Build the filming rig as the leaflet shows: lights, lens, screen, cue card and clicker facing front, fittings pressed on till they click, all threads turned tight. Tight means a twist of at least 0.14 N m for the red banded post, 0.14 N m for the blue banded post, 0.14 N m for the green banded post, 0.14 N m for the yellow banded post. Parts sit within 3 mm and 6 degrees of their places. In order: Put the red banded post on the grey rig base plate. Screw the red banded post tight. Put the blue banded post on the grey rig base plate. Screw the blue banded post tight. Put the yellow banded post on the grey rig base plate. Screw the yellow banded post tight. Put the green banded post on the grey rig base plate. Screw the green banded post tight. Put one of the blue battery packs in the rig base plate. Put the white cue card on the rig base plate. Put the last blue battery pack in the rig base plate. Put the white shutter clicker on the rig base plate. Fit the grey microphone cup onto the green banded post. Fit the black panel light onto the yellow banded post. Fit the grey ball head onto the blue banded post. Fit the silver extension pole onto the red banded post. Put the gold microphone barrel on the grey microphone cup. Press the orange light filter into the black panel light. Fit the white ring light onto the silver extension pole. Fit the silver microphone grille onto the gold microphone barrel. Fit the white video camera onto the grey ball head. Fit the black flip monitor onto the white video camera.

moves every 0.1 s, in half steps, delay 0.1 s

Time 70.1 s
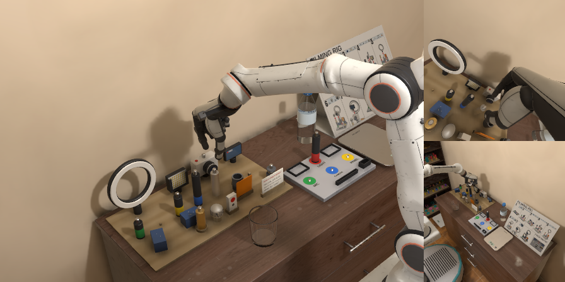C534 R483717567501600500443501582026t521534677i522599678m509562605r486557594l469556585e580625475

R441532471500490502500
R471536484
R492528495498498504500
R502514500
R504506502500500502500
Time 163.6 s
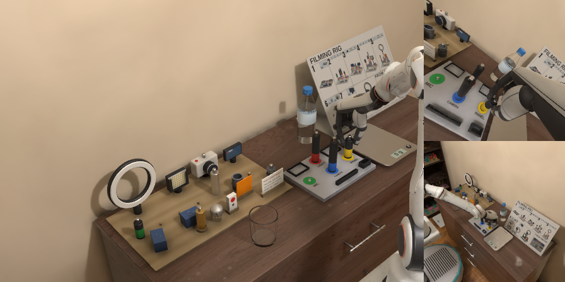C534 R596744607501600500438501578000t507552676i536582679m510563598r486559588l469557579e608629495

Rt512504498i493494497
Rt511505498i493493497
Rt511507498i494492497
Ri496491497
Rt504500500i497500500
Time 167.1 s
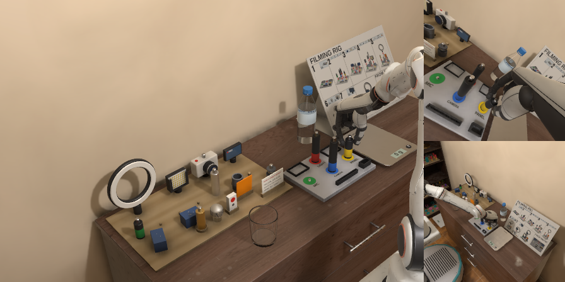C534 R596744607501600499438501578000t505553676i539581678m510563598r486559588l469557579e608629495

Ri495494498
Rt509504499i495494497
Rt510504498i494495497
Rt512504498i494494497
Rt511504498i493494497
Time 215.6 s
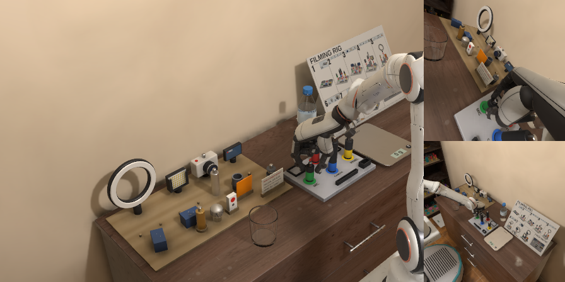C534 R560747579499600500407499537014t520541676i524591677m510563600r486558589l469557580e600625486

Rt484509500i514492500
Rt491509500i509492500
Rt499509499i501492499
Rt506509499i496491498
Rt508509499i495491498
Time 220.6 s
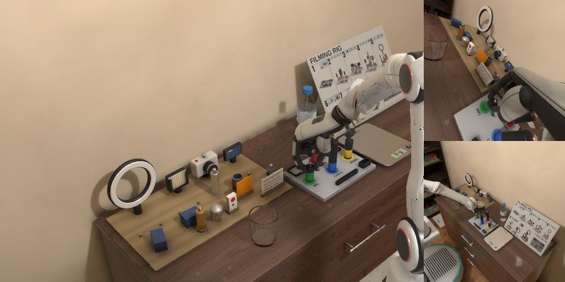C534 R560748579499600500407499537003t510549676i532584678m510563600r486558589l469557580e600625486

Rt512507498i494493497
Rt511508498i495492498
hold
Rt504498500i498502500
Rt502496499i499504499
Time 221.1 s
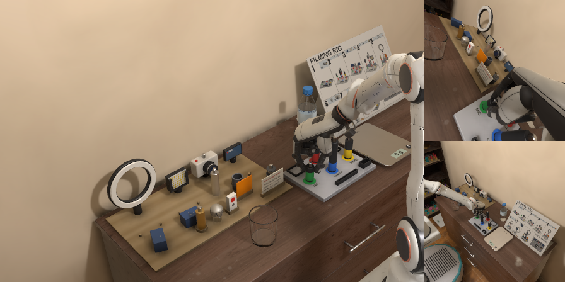C534 R560748579499600500407499537009t520545677i523587678m510563600r486558589l469557580e600625486

Rt499496499i501504499
Rt492499500i507501500
Rt486504500i513497500
Rt484508500i515493500
Rt489509500i510492500
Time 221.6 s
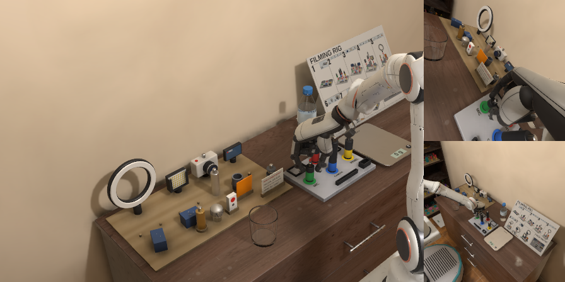C534 R560748579499600500407499537011t510544676i533589677m510563600r486558589l469557580e600625486

Rt498509500i503492500
Rt505509499i497491498
Rt508509499i495491498
Rt508505499i496494498
Ri496494498
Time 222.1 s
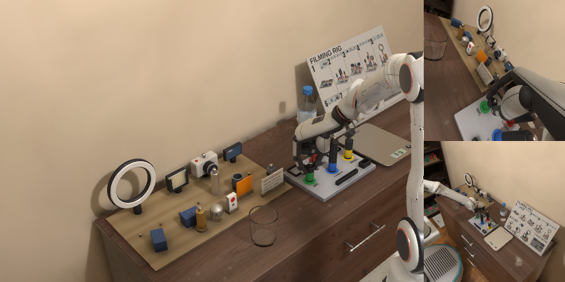C534 R560748579499600500407499537000t505553676i538580678m510563600r486558589l469557580e600625486

Rt509504499i495495498
Rt510504499i494496498
Rt511504499i493496498
Rt512505498i493495497
Rt512507498i493494497
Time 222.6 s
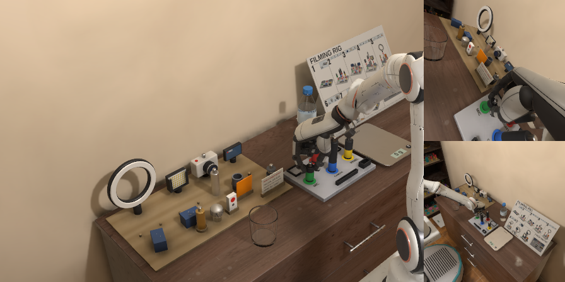C534 R560748579499600500407499537005t511548676i531585678m510563600r486558589l469557580e600625486

Rt511508497i494492497
Rt509509497
Rt505500500i498501500
Rt502497500i499504500
Rt501496500i500504500
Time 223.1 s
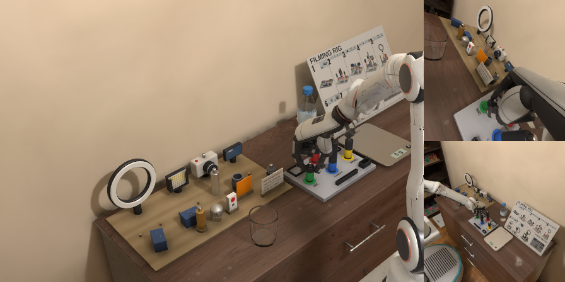C534 R560748579499600500407499537010t520544677i522588678m510563600r486558589l469557580e600625486

Rt496498500i505502500
R500500498t489502500i511499500
Rt484507500i515494500
Rt486509500i513492500
Rt494508499i506492499
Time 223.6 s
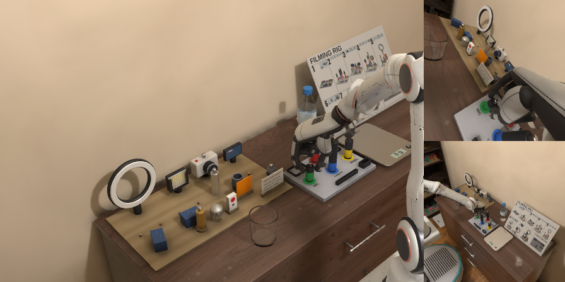C534 R560748579499600500407499537008t507546677i536587678m510563600r486558589l469557580e600625486

Rt502509499i498491498
Rt507509499i495491498
Rt508506500i495493499
Rt508505500i496495499
Rt509505499i496495498
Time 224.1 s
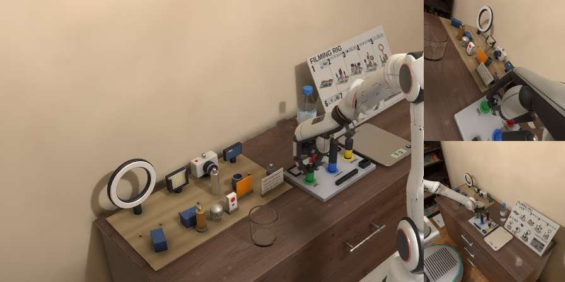C534 R560748579499600500407499537000t505552676i537580678m510563600r486558589l469557580e599625486

Rt510504498i495496497
Rt511504498i494496497
Rt512505498i493495497
Rt512506498i493494497
Rt512508498i494493498
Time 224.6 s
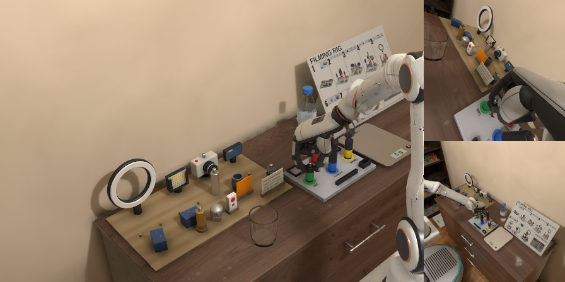C534 R560748579499600500407499537006t512547676i529585678m510563600r486558589l469557580e599625486

Rt510509498i495492498
Rt505500500i496500500
Rt503498499i498502499
Rt502496499i500504499
Rt499498499i503503499
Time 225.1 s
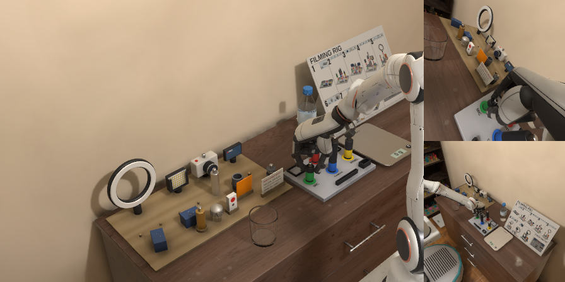C534 R560748579499600500407499537011t521543676i522589678m510563600r486558589l469557580e600625486

Rt491500500i509501500
Rt485505500i514496500
Rt484508500i514492500
Rt491509500i509492500
Rt499509500i501492500
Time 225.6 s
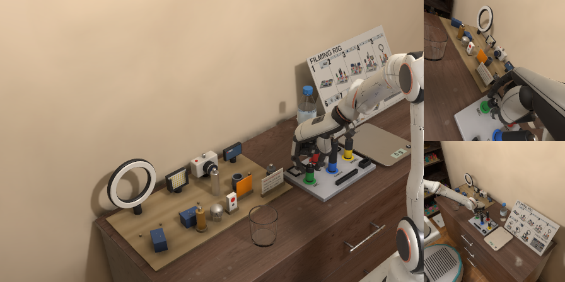C534 R560748579499600500407499537005t505547676i538585677m510563600r486558589l469557580e599625486

Rt506509500i496491499
Rt508509499i495491498
Rt508505499i496494498
Rt508504499i496495498
Rt509504499i495496498
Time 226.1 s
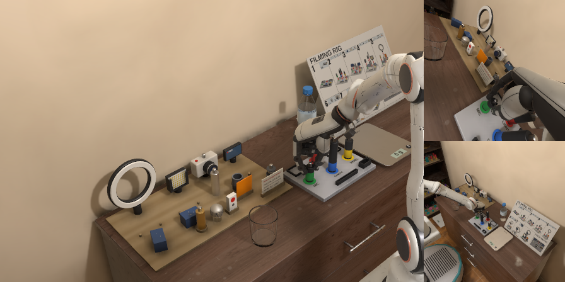C534 R560748579499600500407499537000t506552676i537580678m510563600r486558589l469557580e599625486

Rt511504499i494496498
Rt512505498i493496497
Rt513506498i493495497
Rt512507498i493493497
Rt511508498i495492498
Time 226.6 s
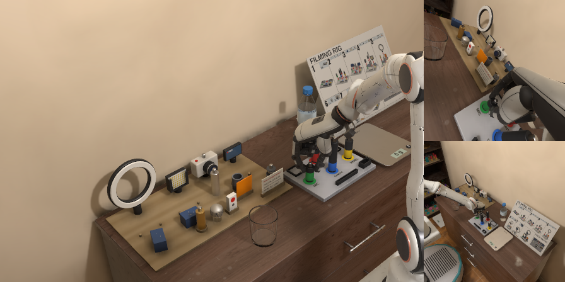C534 R560748579499600500407499537007t514546676i528586678m510563600r486558589l469557580e599625486

hold
Rt504499499i498501499
Rt502496499i499504499
Rt500497499i500504499
Rt494499500i506502500
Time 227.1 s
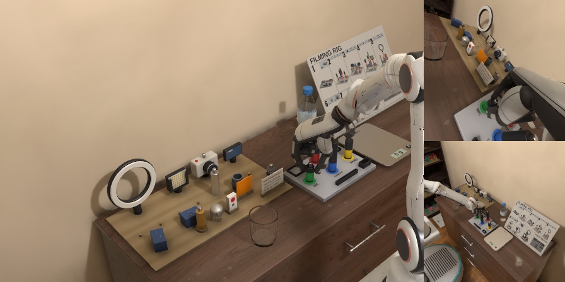C534 R560748579499600500407499537012t521543676i522589677m510563600r486558589l469557580e600625486

Rt487503500i512498500
Rt484507500i515493500
Rt488509500i511492500
Rt496509500i504492500
Rt504509500i498492499
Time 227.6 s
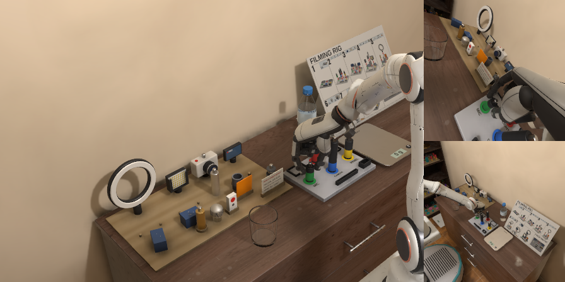C534 R560748579499600500407499537003t503549676i539584677m510563600r486558589l469557580e599625486

Rt507509499i495491498
Rt508506499
Rt508505499i496494498
Rt509504499i496495498
Rt510504499i495496498
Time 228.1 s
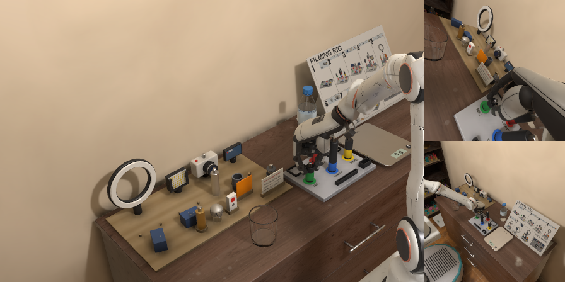C534 R560748579499600500407499537000t506552676i536581678m510563600r486558589l469557580e600625486

Rt511504498i493496497
Rt512505498i493495497
Rt512506498i493494497
R502498498t511508498i494493498
Rt510509498i496492498
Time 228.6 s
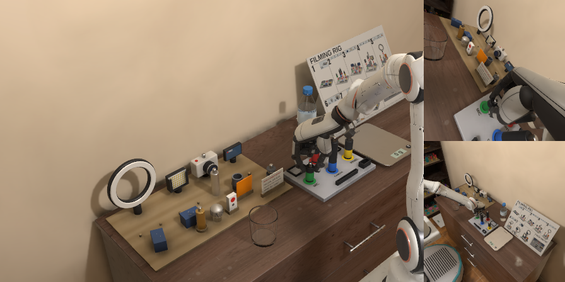C534 R560748579499600500407499537007t515546676i526586678m510563600r486558589l469557580e599625487

Rt505500500i497500500
Rt503497499i499503499
Rt502496499i500504499
Rt497498500i503503500
Rt490501500i510499500
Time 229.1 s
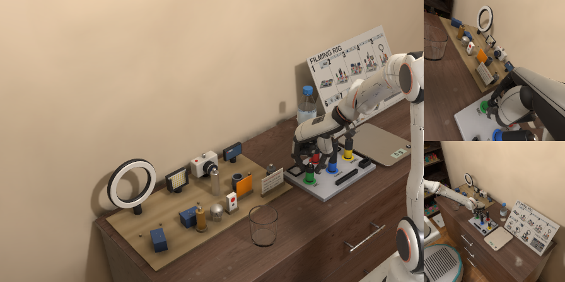C534 R560748579499600500407499537013t521542676i523590677m510563600r486558589l469557580e600625486

Rt484506500i514495500
Rt485508500i514492500
Rt492508500i507492500
Rt501509500i500492499
Rt507510499i496491498
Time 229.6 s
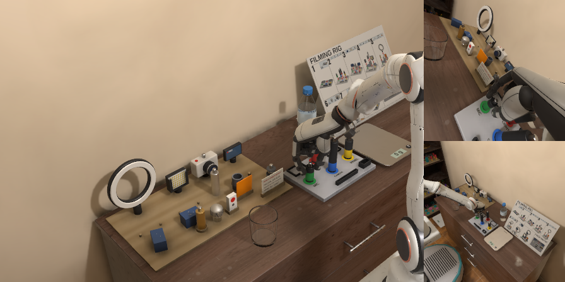C534 R560748579499600500407499537001t503550676i540582678m510563600r486558589l469557580e600625486

Rt507509499i495491498
Rt508505499i496494498
Rt508504499i495495498
Rt510503499i495495498
Rt511504499i494495498
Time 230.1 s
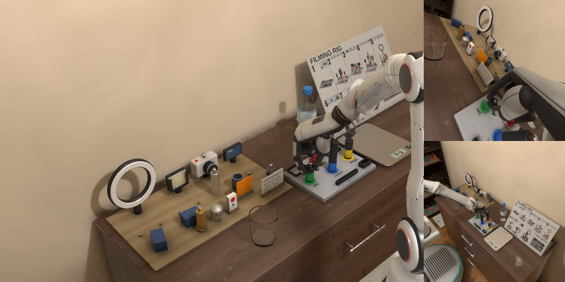C534 R560748579499600500407499537000t507551676i535582678m510563600r486558589l469557580e600625486

Rt512505498i494495497
Rt512506498i493495497
Rt512507498i493493497
Rt511508497i495492497
Ri497491497
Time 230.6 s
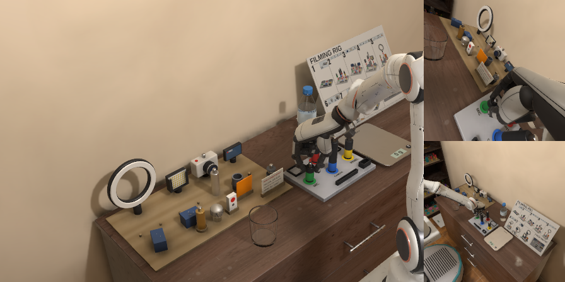C534 R560748579499600500407499537008t517546677i525587678m510563600r486558589l469557580e600625487

Rt503498500i498502500
Rt501496500i499504500
Rt499497500i502504500
Rt493499500i508501500
Rt486504500i513497500
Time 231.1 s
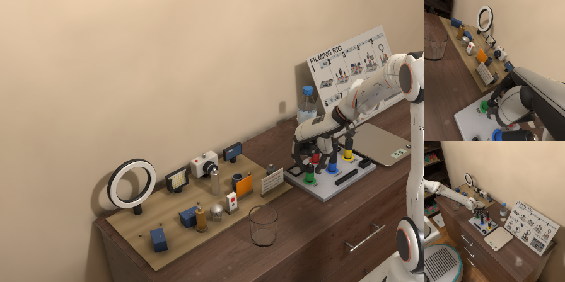C534 R560748579499600500407499537014t520542676i523591678m510563600r486558589l469557580e600625486

Rt484508500i515493500
Rt489509499i510492499
Rt498509499i503492499
Rt505509499i497491498
Rt508509499i495491498
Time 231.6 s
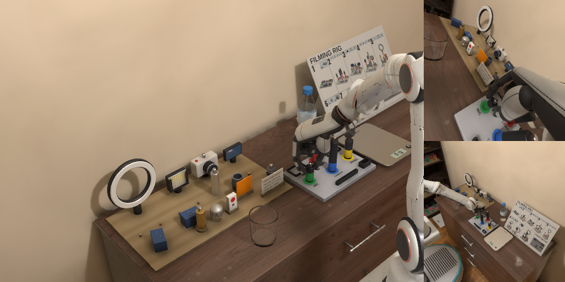C534 R560748579499600500407499537000t504552676i539581677m510563600r486558589l469557580e600625486

Rt508505500i495494499
hold
Rt509504499i495495498
Rt510504499i494495497
Rt511504498i493495497
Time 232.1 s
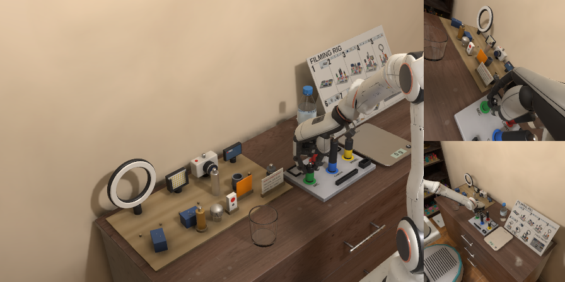C534 R560748579499600500407499537000t507551676i535582678m510563600r486558589l469557580e600625486

Rt512505498i493495497
Rt512506498i493494497
Rt512508498i495492498
Ri497492498
Rt504500500i497500500
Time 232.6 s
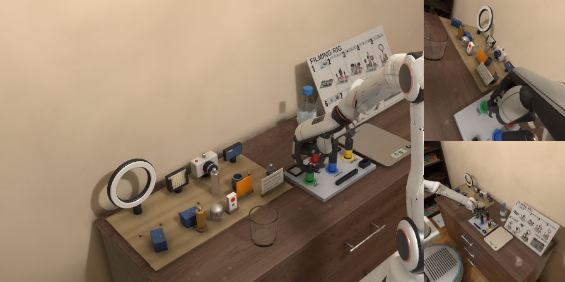C534 R560748579499600500407499537008t519546677i524587678m510563600r486558589l469557580e600625486

Rt502497499i498503499
R500500498t501496499i500504499
Rt496498499i505502499
Rt489501500i512499500
Rt484506500i515494500
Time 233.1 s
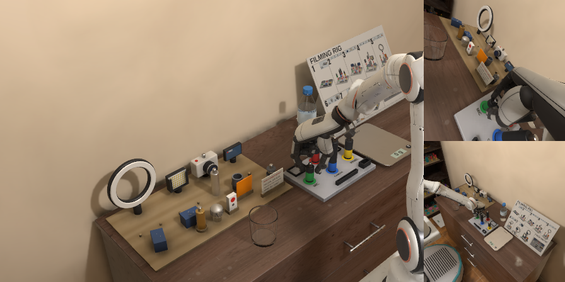C534 R560748579499600500407499537013t518542676i525591677m510563600r486558589l469557580e600625487

Rt486508500i513492500
Rt494509500i506492500
Rt502509500i498492499
Rt507510499i494491498
Rt508506500
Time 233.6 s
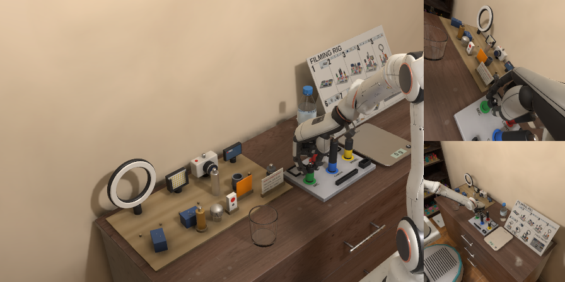C534 R560748579499600500407499537000t505553676i538580677m510563600r486558589l469557580e599625487

Ri496494498
Rt509504499i496495498
Rt510504499i495495498
Rt511504498i494495497
Rt512505498i493495497
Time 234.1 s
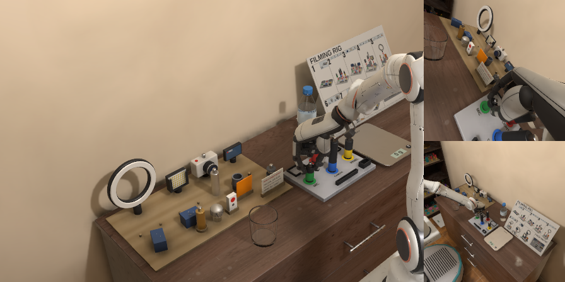C534 R560748579499600500407499537002t508550676i534583678m510563600r486558589l469557580e599625487

Rt512506498i493494497
Rt512507498i494493498
Rt510508498i495492498
Rt505500500i496500500
Rt503498499i498502499
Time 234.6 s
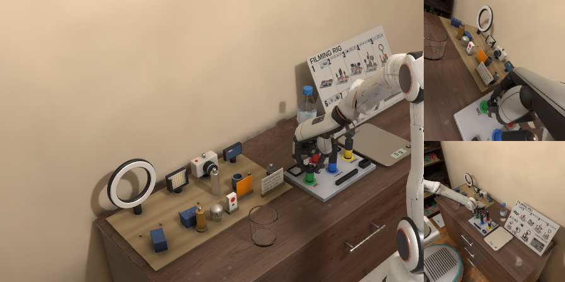C534 R560748579499600500407499537008t520545677i523587678m510563600r486558589l469557580e600625487

Rt502496499i500504499
Rt499497499i503503499
Rt491500500i509501500
Rt485505500i514496500
Rt484509500i514492500
